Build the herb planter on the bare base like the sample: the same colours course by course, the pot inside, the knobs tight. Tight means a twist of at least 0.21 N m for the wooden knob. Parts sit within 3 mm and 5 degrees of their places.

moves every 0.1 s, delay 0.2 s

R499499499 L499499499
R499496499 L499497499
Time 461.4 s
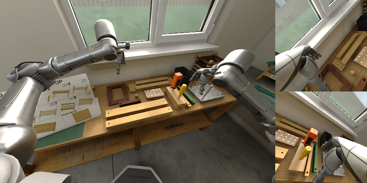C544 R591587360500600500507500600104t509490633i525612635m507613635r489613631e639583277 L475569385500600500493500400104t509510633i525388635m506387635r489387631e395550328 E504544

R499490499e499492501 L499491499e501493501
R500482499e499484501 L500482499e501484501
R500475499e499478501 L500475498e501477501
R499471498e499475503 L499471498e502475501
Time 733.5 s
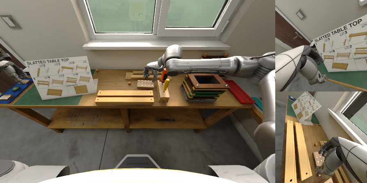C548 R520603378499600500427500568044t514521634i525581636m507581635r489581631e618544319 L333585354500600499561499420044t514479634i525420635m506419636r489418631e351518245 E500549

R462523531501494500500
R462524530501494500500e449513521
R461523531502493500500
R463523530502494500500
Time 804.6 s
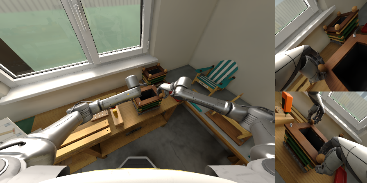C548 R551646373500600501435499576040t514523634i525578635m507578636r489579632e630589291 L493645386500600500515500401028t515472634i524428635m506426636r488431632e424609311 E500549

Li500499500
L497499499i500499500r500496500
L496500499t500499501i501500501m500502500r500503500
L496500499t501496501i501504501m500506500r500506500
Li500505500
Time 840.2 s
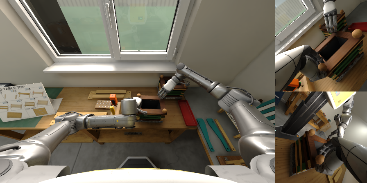C548 R552645371467594505432480429033t514525634i525574635m506574636r489569632e614583311 L502644339500600500473500404023t515469634i525429635m506430635r488434631e409615299 E500549

R498498498499500490500 Lt498485496
R496497498498500484500 Lt498484496
R496497498497500480500 Lt498484496m500503499
R496497499497500481500 Lt498484496
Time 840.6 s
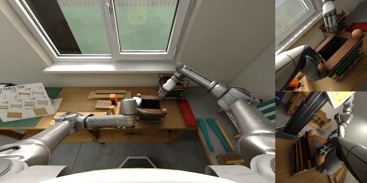C548 R552645371476597504431486429034t514525634i525575635m506576636r489576632e613581313 L501644339500600500473500404023t515469634i525430635m506431635r488434631e409615299 E500549

R497498498498500486500t500501500i500499500m500498500r500498500 Lt498485496
R498499498499500492500t501504500i500496500m500495500r500494500 Lt498485496
Ri500495500m500495500 Lt498484496
Rt501504500i500495500m500495500r500496500 Lt498484496
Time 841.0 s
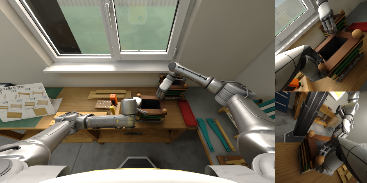C548 R552644371497600500429498430034t514525634i525575635m506576636r489576632e610578317 L502644339500600500473500404023t515469634i525429635m506430635r488434631e410615299 E500549

Rt500502500i500499500m500500499r500496500 Lt498484495
Rt500508498i499497499m500499499 Lt498484495
Rt501514496i499494498m500497498 Lt498485495
Rt501516496i499493498m500496499 Lt498485496
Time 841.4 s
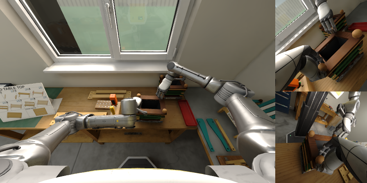C548 R552644371500600500429500430027t515528634i525571635m506571635r489569632e609577317 L502644339500600500473500404023t515469634i525429635m506430635r488434631e410615299 E500549

R499499498500501500500t501516496i499491498m500495499 Lt497485496i499510497
R499498498500509500500t501516496m500495499r500498500 L500499498500509500500t497485496
R499498498500521500500t501516496 L500500499500521500500t497485496
R500499498500537500500t501516496e527502479 L500500499500537500500t497486496e466467514
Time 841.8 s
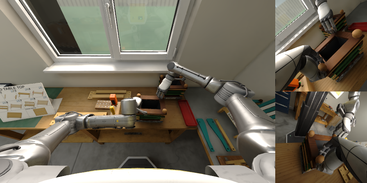C548 R552644371500600500426500433024t515530634i525570635m506570635r489567632e610578316 L502644339500600500470500405023t515469634i525429635m506430635r488434631e408614299 E500549

R500499498501550500500t501516496 L500500499500550500500t497486496
R500499499501558500500t501516496 L500500499500558500500t497485496
R501500498501560500500t501516495 L500500498499559500500t497485496
R500500498501557501500t501515496e526514463 L500500498498557499500t497484495
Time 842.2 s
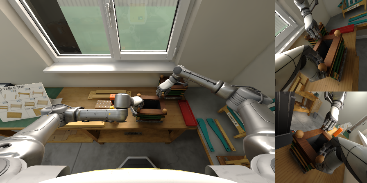C548 R553644371501600500402501479024t515530634i525570635m506570635r489565632e620578309 L502644339499600501425499433023t515469634i525430635m506431635r488434631e399603304 E500549

R500499498501554501500t500515496i499491497m500495498e514529464 L499500499498554499500t497484495
R500499498501551501500t500514496 L499500500499550499500t497484495
R499499498502551501500t500514496 L499500500499549500500t497484496e533456531
R499499498502548500500t500510498i499493498m500496499 L500499499499547500500t498489497i499508498m500502499
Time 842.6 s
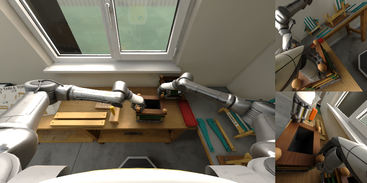C548 R553645371501600498416502554023t515531634i525570635m506570635r489565632e631583294 L502645339499600501400499506023t515469634i525429635m506430635r488434631e394574319 E500549

R499499498502542500500t500503500i500498500m500499500 L500499498499541500500t499497500i500503500m500501500
R499498499501530500500t500499500i500499500m500499500 L500499498499529500500t500501500i499500500m499500500
R499499499501506500500t500499500i499500500m500501500r500501500 L500499498499506500500i500499500m500499500r500499500
R499499498500482499500t500499500i499501500r500502500 L499500498500482501500t500500499r500498500
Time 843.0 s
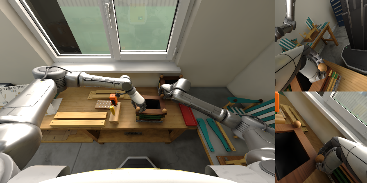C548 R553644371499600500466500594025t515530634i526572636m506571636r489565632e625602285 L502644339501600500423500564025t515470634i525429635m506430636r488434631e408564329 E500549

R499499498500464499500i500501500m500501500r500502500 L498500499501464501500t500500499i500499500m500498500r500498500
R499498498500455500500t500497500i500503500m500503500r500504500 L498500498500455501500t500503500i500497500m500496500r500496500e469510483
R499498499500450501500i500503499m500503499 L499499496500451499500i500497500e466545469
R500498500500448500500e499459532 L499499497500448499500e471569459
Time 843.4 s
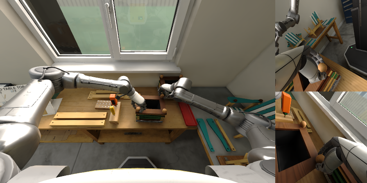C548 R552645370501600500438501579028t515529634i525574636m506573636r489567632e628596287 L501644340499600500407499537028t515472634i525427635m506428635r488432631e403563327 E500549

R500498501500446500500i500501500r500502500 L499500498501445499500m500499500r500496500
R499497500499443501500r500504500 L499499499502442499500m500499500r500494500
R498497499499441501500t501504500i500498500m500497500r500499500 L500499499502440499500t501496500i500504500m500504500r500502500
R498496499499440501500t501505500i500495500m500496500 L500499500502439500500t501495500i500505500m500505500
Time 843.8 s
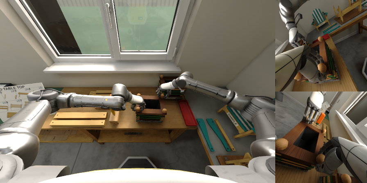C548 R553645371502600501401501517034t515526634i525576635m506576635r489571632e630580298 L502645339499600499406498466033t515474634i525424635m506425635r488427631e393584314 E500549

R498497499499446500500i500495500 L500499499502446500500t501495500i500505500m500505500
R498497499499457500500t500499500i500495500m500496500 L500499498502457500500t500499500i500501500m500500499r500503500e538537486
Rt500503499i500499499m501500500r500498500 Lt501493498i499503499m500501499r500503500
R499498498499504499500t501511498i499497499m500499500 L499498499501503501500t501486496i499506498m500504498
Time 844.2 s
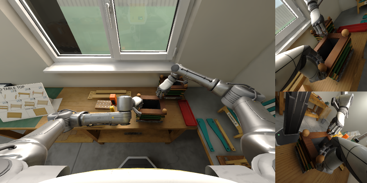C548 R553644371499600501421500438027t515529634i525571636m506572635r489570632e613577315 L502645339501600499462500407027t515471634i525429636m506428636r488431631e407613299 E500549

R499499499499528499500t502517496i499495499m500498499 L499498499500527501500t501486496
R499499498500546500500t501513497i499496499 L499499500500546500500t501489498
R499499498500556500500t501513496i499494498e539502465 L499499500500556499500t501488497e460442525
R500500498501560500500t501515496m500496499 L498498500500559499500t501486496i499506498m500505499
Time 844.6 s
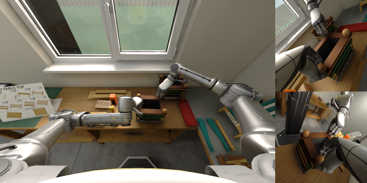C548 R553644371501600500411501454025t515531634i525571635m507572635r489568632e614577313 L502645339499600500446499416024t515469634i525429635m506428635r488433631e404611300 E500549

R499500499501558500500t501515495i499493498e529508464 L499498500499558499500t501485496
R499499498501554501500t501516495i499491498m500494498e517527463 L499499501499555499500t501484496i499508498m500506498r500501500
R499499499501552502500t501515496r500499500 L499498502499552499500t501485496m500507498e518433539
R499499499502552501500t501515496 L499498502499550499500t501485495
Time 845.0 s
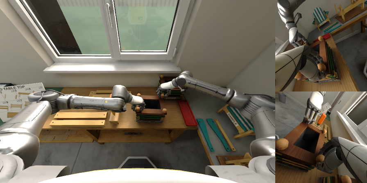C548 R553645371502600499406502533024t516532634i525571635m507573635r489568632e630579299 L502645339499600500402499482023t515469634i524430635m506428635r488433631e393586313 E500549

R499498499502551500500t500512497i499493499m500495499 L500498501499550500500t500488497i499506499m500505499
R499498499502545500500t500505499i500497500m500498500 L501498501499544500500t500496499i500503499m500502499
R499499500501534500500t500499500i500500499m500500499r500501500 L502498500499534499500t500501500i500500499m500500499r500499500
R499499500501511500500m500500499r500502500 L501498499499510499500i500499500
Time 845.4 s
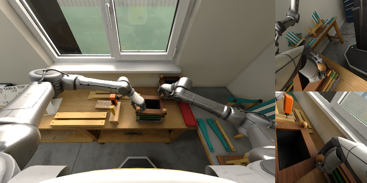C548 R552645371500600500456500590025t515532634i525571636m507573636r489567632e627599286 L501645340499600500417499555024t515469634i525429635m506428635r488434631e405565328 E500549

R499499499500486499500t500500499i499501500m500501500r500502500 L501498499500486500500t500501500m500499500r500498500
R500498498500466499500t500500499i500502500m500502500r500502500 L499499499501466501500i500499500m500498500r500498500
R500498499500454500500t500499499i500503500m500503500r500503500 L499500498501456501500t500501500i500498500m500497501r500497500e470508484
R500498500500448500500m500501500e512452526 L499499497500450500500i499498500e466544468
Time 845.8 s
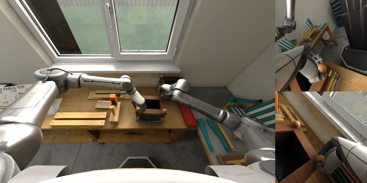C548 R552645370500600500454500589028t515529634i525572635m507574635r489569632e626600285 L502645339500600500415500553028t515472634i525428635m506427635r488432631e406566328 E500549

R500498500500446500500t500499500i500501500 L499499497500446499500m500499500r500498500e471570457
R499498500500444501500t500499500r500501500 L498500498501443499500i500501500
R499497500499442501500t500499501 L499500499502441499500
R498496499499440501500t500501501i500499501m500497500r500498500 L500499499502440499500t501497500i501502500m500504500r500501500
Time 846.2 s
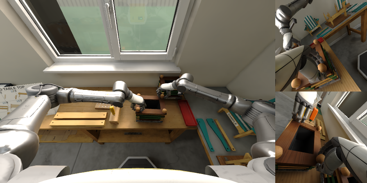C548 R553645371502600500404502527031t515528633i525575635m507575635r489572632e630580298 L502645339498600499403498476031t515473634i524426635m506425635r488429631e393586313 E500549

R498496499499439501500t500502501i500497501m500495500 L500499499502439499500t501496500i500504500
R498497499499446501500t501504500i500496500m500499500 L500499499502445500500t501496500i500504500m500504500
R498498499499458500500t500501500i500499500r500498500 L500499498501457501500t500498500i500501500m501500500r500502500
Rt500506498i500497499m500499499 Lt501492498i499503499m500502499
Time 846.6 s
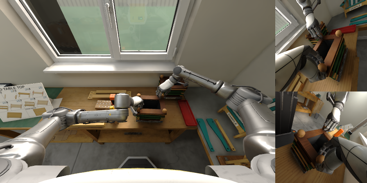C548 R553645371500600501410500456028t515529634i525573636m507573635r489570632e620578309 L502644339501600499444500417026t515471634i525428635m506428635r488430631e399607301 E500549

R498498498499503500500t501513497i499494498m499496499 L499500498501504501500t501485496i499506498m500504498e496495504
R498498498500528500500t501517496i499492498m499495499 L498500499501528501500t501484495i499507498m500506498
R499498498500546500500t501515496i499494498m500497499 L498499500500546501500t501484495i499508498m500506498r500501500
R499499498500556500500t501516495i499493498m500497499 L498499500500556500500t501485496
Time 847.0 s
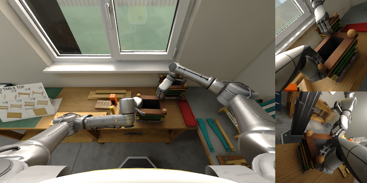C548 R553645371500600500419500441025t515530634i525570635m506572635r489568632e612577315 L502645339500600500459500409024t515469634i525429635m506428635r488432631e408615297 E500549

R499499499500559500500t501516495e537500464 L498499501500560499500t501485496m500507498e469432534
R499499499501558501500t501516496i499491498m500495499r500498500e529506465 L498499501499559499500t501485496
R498499498501556501500t501516496e518525463 L498499502499556499500t501485496
R498498498502555501500t501516496 L499499502499553499500t501485496e518433541
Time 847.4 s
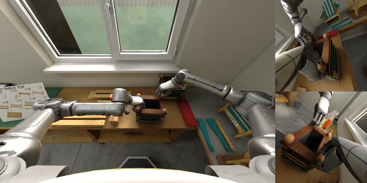C548 R553645371502600499401502514024t515531634i525571635m506572635r489568632e626578303 L502645339499600501407499464023t516468634i525431635m506428635r488433631e394595308 E500549

R498499499502554501500t501516495e494548470 L499499503499553500500t500485496
R499499499502552501500t500511497i499494499m500496499 L500498502499551500500t500490498i500505499m500505499
R499499500501544501500t500503499i500498499m500499499 L501498501499544499500t500497500i500502500m500502500
R499498500501533500500t500499500i500500499m500500499r500501500 L502498500499533499500t500501500i499500500m500500499
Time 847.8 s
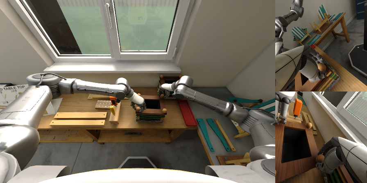C548 R552645371500600499438501578024t515531634i525571635m506572635r489566632e630591290 L501645340499600501407499537023t516468634i525430635m507428635r488433631e399569324 E500549

R499498500501518499500m500501500 L501498500499519500500i499500500m500499500r500499500
R499498499501507499500t500500499i500501500r500502500 L501498499t500500499i500499500m500499500r500498500
Rt500499500i500502501m500502501r500502500 Lt500500499m500498500r500498500
Rt500498500i500504501m500503500r500504500 Lt500501500i500498500m500497500r500497500
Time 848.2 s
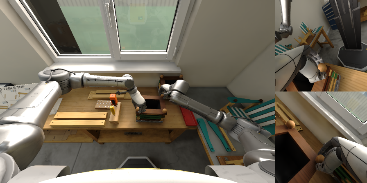C548 R553644371500600500473500596027t515529634i525571635m506573635r489567632e624604285 L502644339500600500428500570027t515471634i525428636m507427635r488432631e409567329 E500549

Rm500502500r500503500 Lm500498500
Rt500498500i500501500r500503500
R500499499500493500500r500505500 L500499499500493500500
R500499499500481500500i499500500r500505500 L499500499500481500500t500499499i500500499
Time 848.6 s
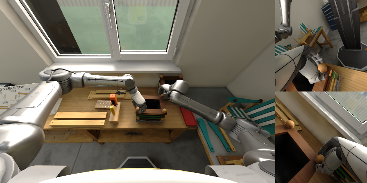C548 R552644371500600500473500596033t515527634i525575636m506575635r489571632e623604285 L502644339500600500428500570031t515473634i525426636m507425635r488429631e409567329 E500549

R499499499500467500500 L498500499501467500500
R499499498500455500500 L498500498501456500500e468507483
R500499499500449500500 L499500497500449499500e465540468
R501499500499446500500e503453533 L499499497500445499500t500501500r500499500e470567456
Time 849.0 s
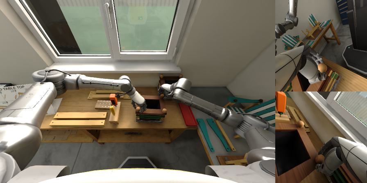C548 R552645370501600500437500577033t515526634i525575636m506575635r489576632e629593288 L502645340498600500407498536030t515472633i525426635m507425635r488429631e401567325 E500549

R500498500499444500500 L498500498501443499500t500501501r500498500
R499497499499442501500 L499499499502442499500
R498497499499441502500t500502500i500497500m500497500r500496500 L500499499502441499500t500500501i500500501m500503500r500503500
R498497499499440501500t501504500i500494500m500495500r500494500 L500499499502440500500t501496500i500502501m500505500
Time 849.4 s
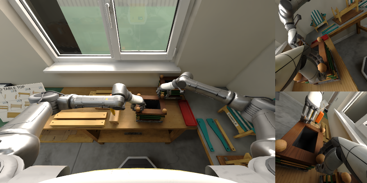C548 R553645371502600501402502521033t515526634i524575636m506575635r489576632e630580297 L502645339499600499405499469031t515473634i525426635m507425635r488428631e393587312 E500549

R498497499499444501500t501504500m500495500r500494500 L500500498501444500500t501495500i500503500m500505500
R498498499499455500500t501504501i500496500m500496500 L500500498501455500500t501495500i500505500m500504500
R499498499499474499500t500504499i500497499m500499499r500496500 L499499498501473501500t500495499i500503499m500501499r500502500
R499498498499500499500t501510497i500493498m500498499r500496500 L499499498501499501500t501489497i499505498m500503498
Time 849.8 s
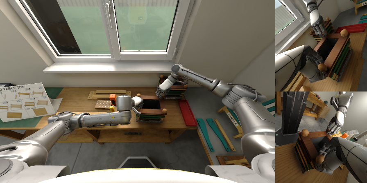C548 R553645371499600501417500445027t515528634i525571636m506571636r489570632e616578312 L502645339501600499455499411027t515471634i525428635m507428636r488431631e403612298 E500549

R500499498499524499500t501512496i499492497 L499500498501524501500t501484495i499508497m500504498
R500499498500543499500t501512497m500498499e531503475 L500499499501543501500t501485496e461461520
R500499498500554500500t501513497i499492498m500498499 L500499499500554500500t501485496i499510498m500505499r500501500
R501499498501559500500t501514496i499491498m500497499 L500499499499559500500t501485496
